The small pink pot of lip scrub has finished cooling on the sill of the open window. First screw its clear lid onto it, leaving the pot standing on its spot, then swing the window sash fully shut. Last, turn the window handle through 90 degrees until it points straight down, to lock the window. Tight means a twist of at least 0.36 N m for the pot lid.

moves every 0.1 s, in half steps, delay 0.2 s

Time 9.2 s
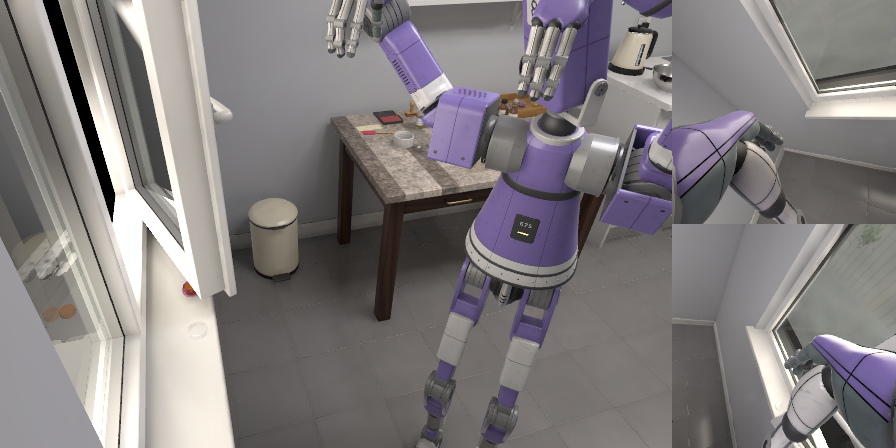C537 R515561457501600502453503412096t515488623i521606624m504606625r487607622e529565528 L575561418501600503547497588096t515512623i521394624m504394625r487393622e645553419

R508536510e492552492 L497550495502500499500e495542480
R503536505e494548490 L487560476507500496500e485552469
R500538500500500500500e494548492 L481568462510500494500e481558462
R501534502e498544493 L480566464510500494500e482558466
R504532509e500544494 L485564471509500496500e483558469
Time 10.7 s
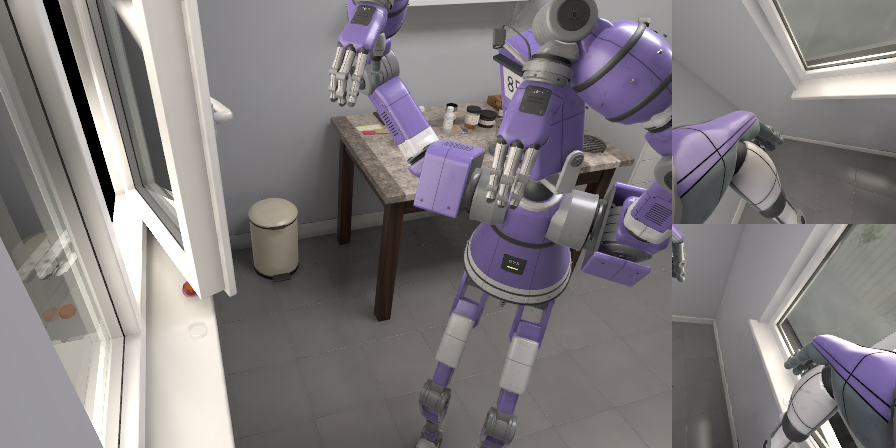C537 R516581460500600500453500412096t515488623i521606624m504606625r487607622e526594524 L569594407506599513546485587096t515512623i521394624m504394625r487393622e636584402

Ri502500500m501500500r500467498
Rm502500500r502439474
Ri502500500m502500500r502446453
Rr504473451
Rr501494474
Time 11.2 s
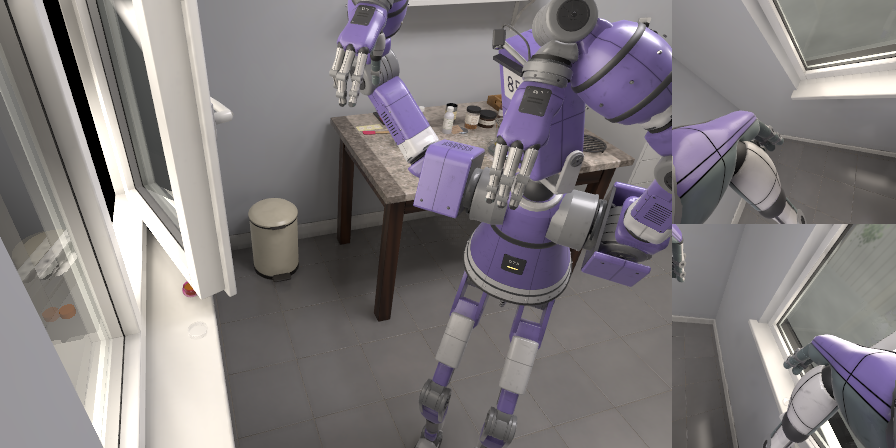C537 R516581460500600500453500412096t515488623i523605624m505606625r486554607e526594524 L569594407506599513546485587096t515512623i521394624m504394625r487393622e636584401

hold
Rr500500496
R495500497496494499500t500505501i500492501m500495500
R486498490488482497500t500510501i500486501m500489500
R477496484477470494500t500511501i500486500m500488500
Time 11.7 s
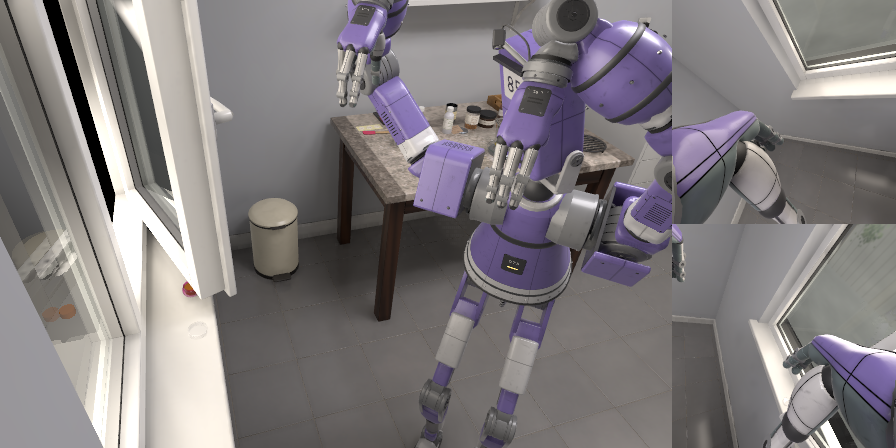C537 R516581460500600500454500411096t515488623i524605625m506606625r490540568e526594524 L569594407506599513546485587096t515512623i521394624m504394625r487393622e636584401

R466494479465460491500t500513500i500489500m500488500
R460492479459456492500t500512500i500488500m500488500
R457492481454456493500t500512500i500488500m500488500
R457494483451460492500t500513500i500495500m500488500
R459498483449464491500t500504500i500495500m500495500
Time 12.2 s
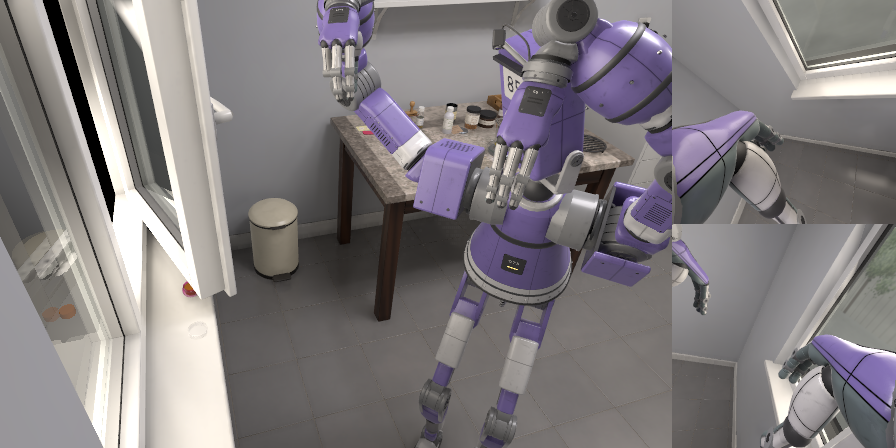C537 R509579454511596473484475405063t515507624i524582625m506587625r490540567e516603523 L569594407506599513546485587096t515512623i521394624m504394625r487393622e636584401

R458500487446468493500t500503500m500495500
R457502491444474492500t500503500
R456506495441480489500t500505499i500498499m500497499r500500499
R457510499441486489500t500501500i499500500m500499500
R455514505439494487500t500502500i500499500m500498500
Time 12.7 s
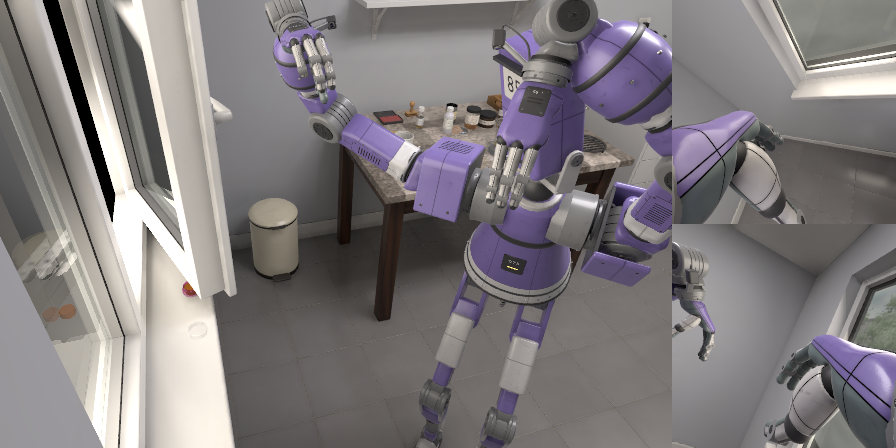C537 R498578449531570436507431428045t515516624i524576625m506577625r490540567e503624522 L569594407506599513546485587096t515512623i521394624m504394625r487393622e636584401

R455516513440502485500t500500501i500501500m500500501
R458520520441508481500
R460524527445518480500i500501500m500501500
R460524535453530482500
R460526545463542482500e530604495
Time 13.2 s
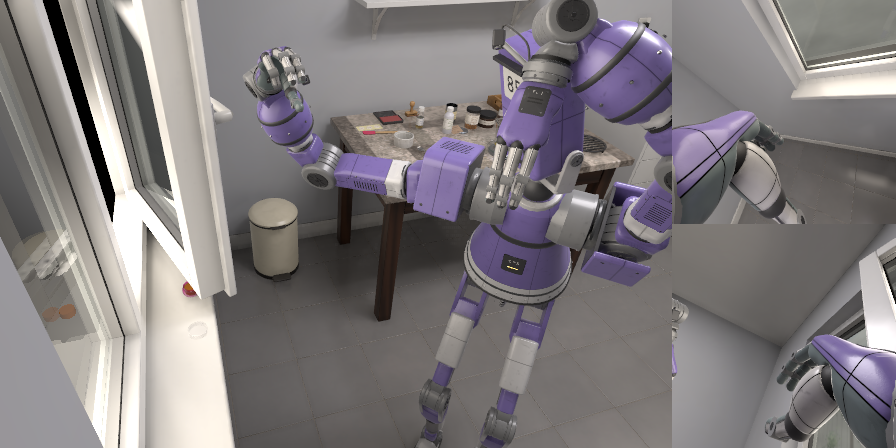C537 R486580452536520409495403477043t515518625i524576625m506576626r490540566e498655519 L569594407506599513546485587096t515512623i521394624m504394625r487393622e636584401

R461526554473550485500e538582514 L502500500
R465522557485558492500e540554531
R467516556499562498500e535528540
R469510548510560501500
R465508539518560502500
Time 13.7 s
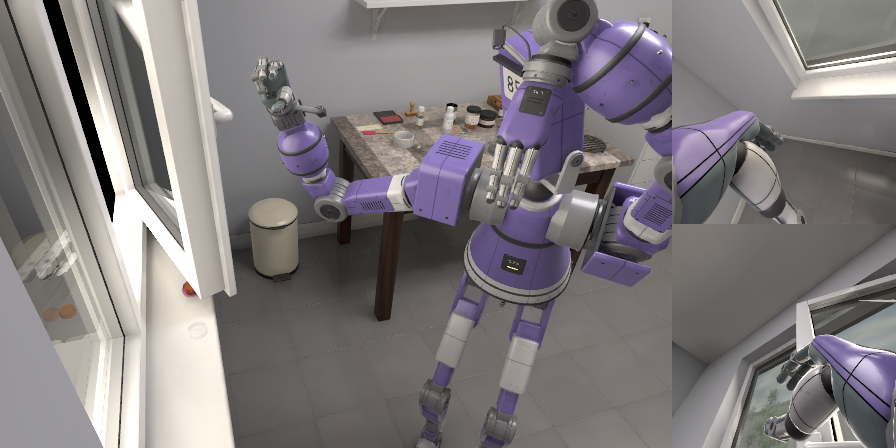C537 R474586465491492401482402509043t515518625i524576625m506576625r490540566e506681520 L569594407506599513546485587096t515512623i521394624m504394625r487393622e636584401

R459508531522560503500
R453508521526558503500
R445510513529558501500
R449508508526552503500
R459504506520540501500
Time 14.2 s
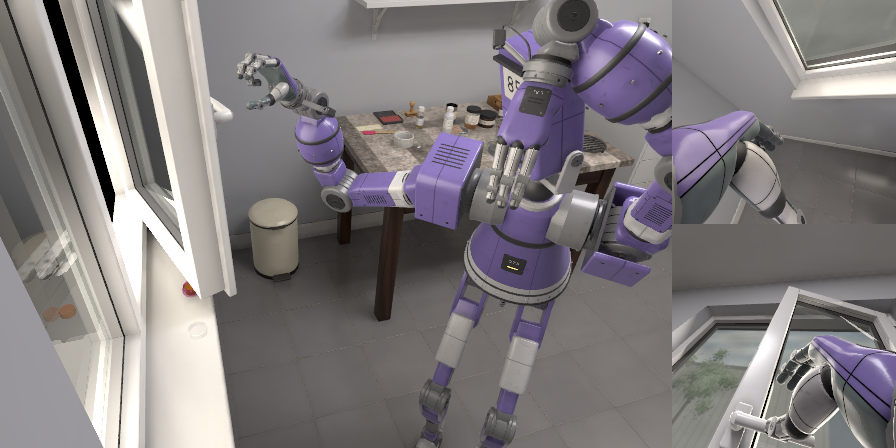C537 R461589474440508420487401499043t515518625i524576625m506576625r490540566e511680529 L569594407506599513546485587096t515512623i521394624m504394625r487393622e636584401

R474502506512526501500
R489502503506514501500
hold
hold
hold
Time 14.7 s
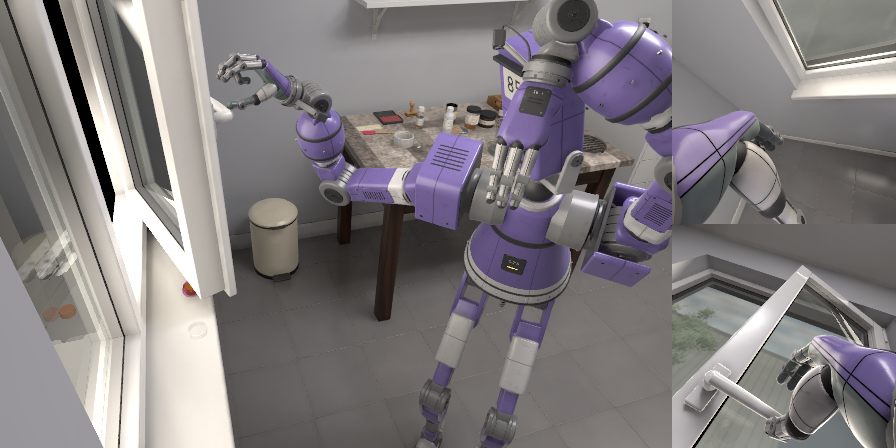C537 R452590477421517441487401490043t515518625i524576625m506576625r490540566e509675530 L569594407506599513546485587096t515512623i521394624m504394625r487393622e636584401

R489502493500500498500
R479506484
R472508479
R469508476
R469506476
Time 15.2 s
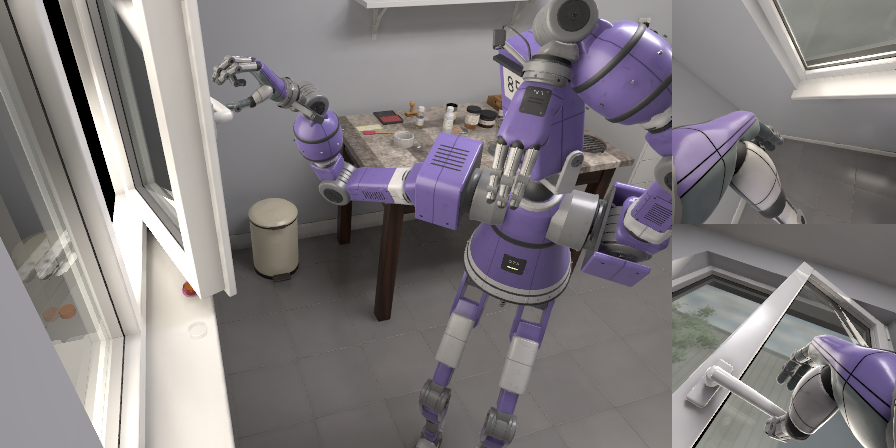C537 R449591474421518441486402489043t515518625i524576625m506576625r490540566e509675530 L569594407506599513546485587096t515512623i521394624m504394625r487393622e636584401

R469506476t500504499i500498500m500497500
R472506479t500507499i500496500m500495500
R477506484t500506500i500496500m500495500
R484504490i500496500m500495500
R489502493t500503500i500496500m500495500
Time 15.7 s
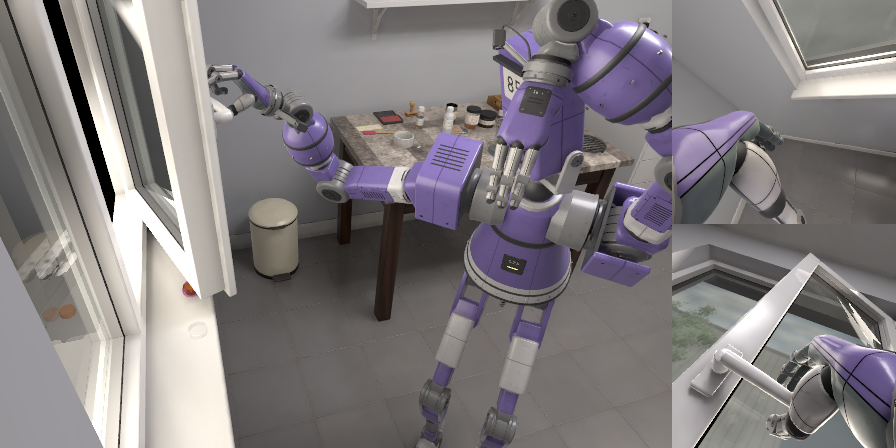C537 R441593468421518441486402489035t515523624i524573625m506572625r490540566e507672529 L569594407506599513546485587096t515512623i521394624m504394625r487393622e636584401

Rt500504500i500496500m500495500
Rt500505500i500496500m500495500
R500500500t500504500i500496500m500495500
Rt500504500i500496500m500495500
Rt500504500i500496500m500495500
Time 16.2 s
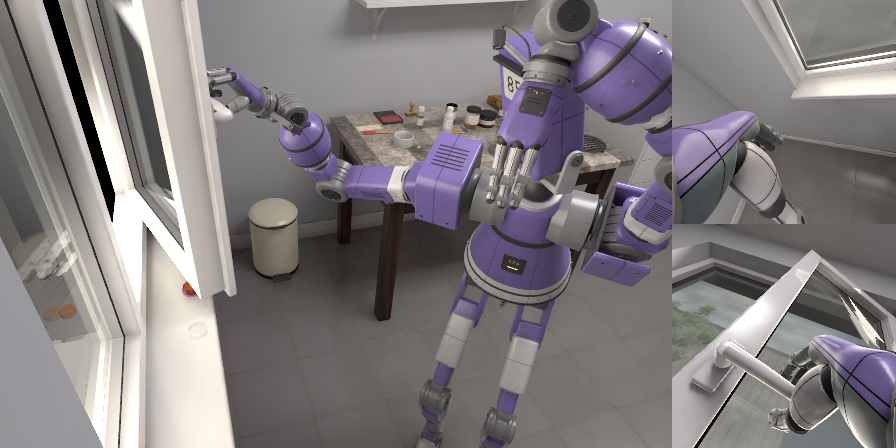C537 R439593467421518441486402490022t515529625i524567625m506565625r490540566e507671528 L569594407506599513546485587096t515512623i521394624m504394625r487393622e636584401

Rt499505500i500496500m500495500
Rt499505500i500496500m500495500
Rt500505500i500496500m500495500
Rt500505500i500496500m500495500
Rt500505500i500495500m500495500
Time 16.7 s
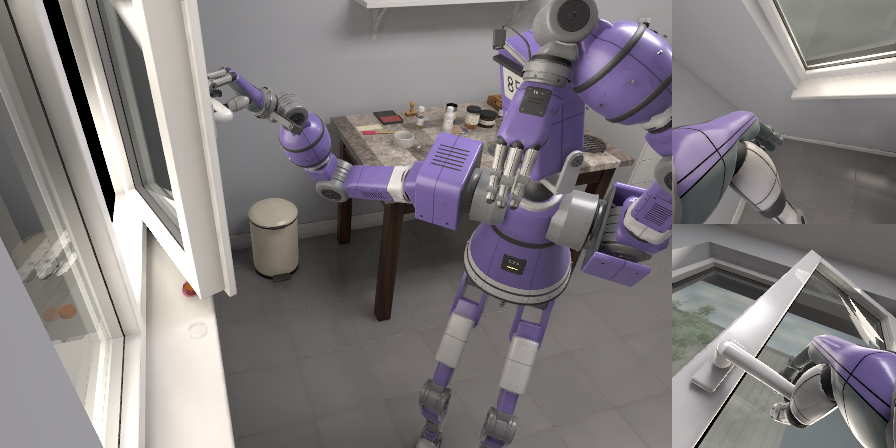C537 R439593467421518441486402490009t515535625i524561625m506557626r490540566e507671528 L569594407506599513546485587096t515512623i521394624m504394625r487393622e636584401

Rt500505500i500495500
Rt500504500i500495500
R503500503t500501500i500495500
R515498512500498502500t500506498i499499499m500497498
R529498526499498504500t502519492i498493496m499491495r500500498
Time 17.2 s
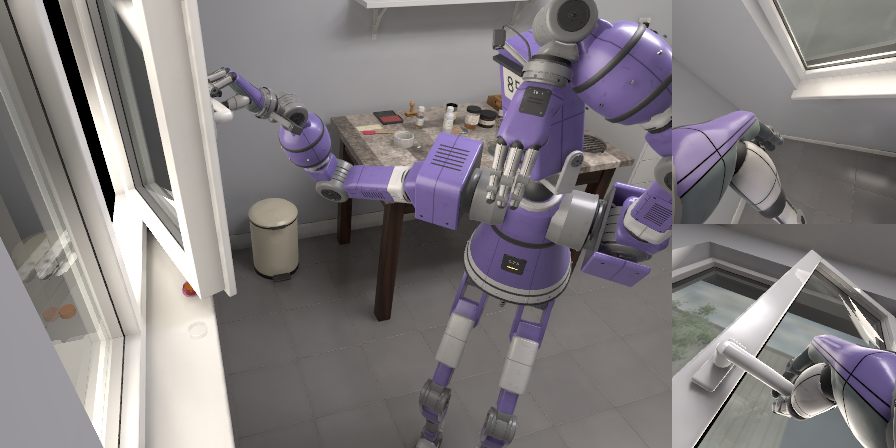C537 R439593467421518441486402490000t515540625i524554626m506551626r490540566e507671528 L569594407506599513546485587096t515512623i521394624m504394625r487393622e636584401

R536500536499496506500t504530485i496486493m499486492r500500497
R541498543497496505500t504532482i496483492m499485491r500500497e523524516
R542496546496496507500i496483492r500500497
R540496547496496507500t503529484r500500497
R536496546497496505500
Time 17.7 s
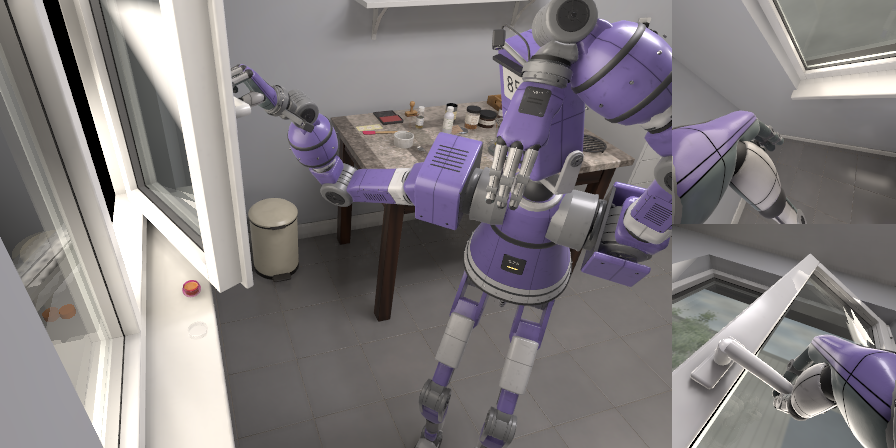C537 R447594474422514439490401491000t516546623i522554625m505547623r490540563e510676530 L569594407506599513546485587096t515512623i521394624m504394625r487393622e636584401

R534496546497496505500t503528485r500501497
R533494548497496505500
R532494552495496505500t502528485r500501497
R530496551495496505500r500501498
R528496553495496505500i498485493
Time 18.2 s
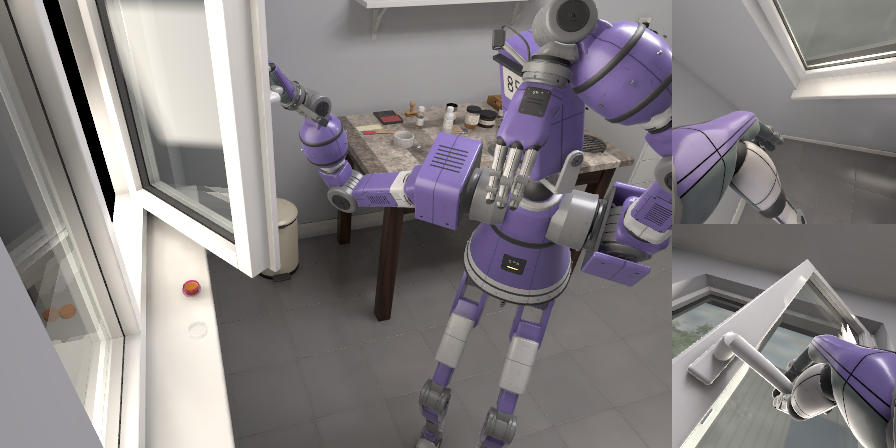C537 R456593486424508435495400494000t516545623i522553624m505546623r490541558e515682533 L569594407506599513546485587096t515512623i521394624m504394625r487393622e636584401

R526494552495496505500r500501499
R526494552495496503500
R524494553493496502500i495488495
R523494555493496502500
R521492555493496502500
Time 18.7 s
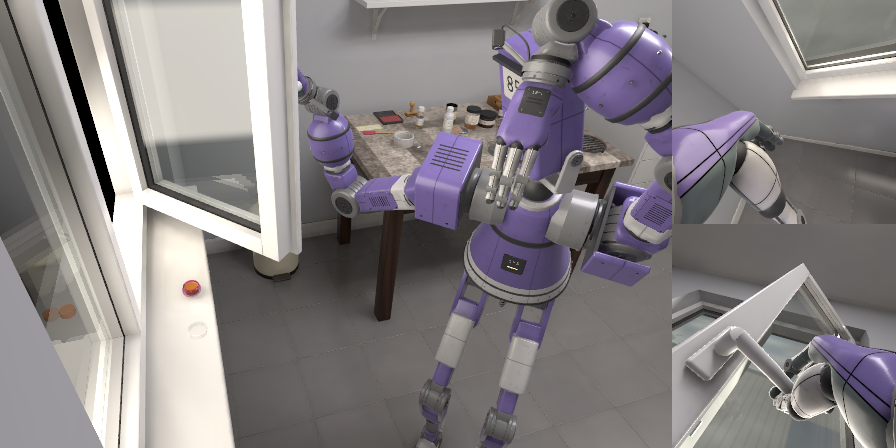C537 R463593500427501432499400499000t516546623i526551624m506546623r490543556e518687533 L569594407506599513546485587096t515512623i521394624m504394625r487393622e636584401

R519492556493496502500i496487493
R517492556493496502500e501498504
R513492553i495489494
R511492546496498501500i494492496
R509492539496496501500i495491496
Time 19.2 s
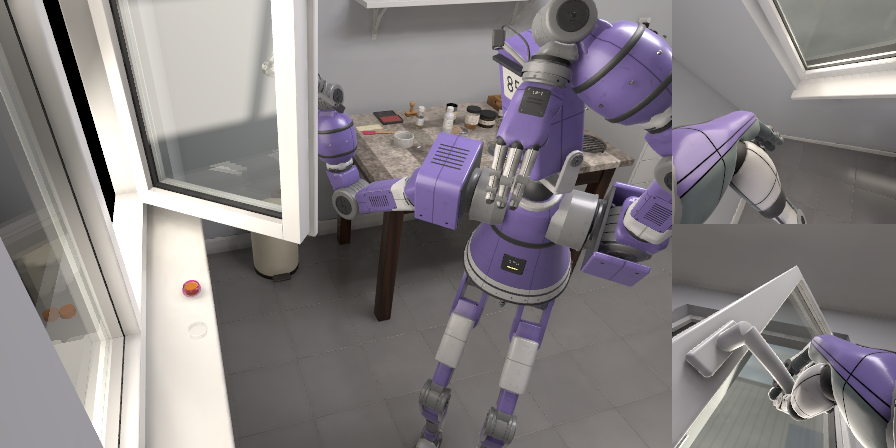C537 R468592514429495430502400505000t516546623i526549623m505545623r490543556e519688532 L569594407506599513546485587096t515512623i521394624m504394625r487393622e636584401

R506494526t504529484i497487494
R505502512
R501504502500500498500t504528484
hold
hold
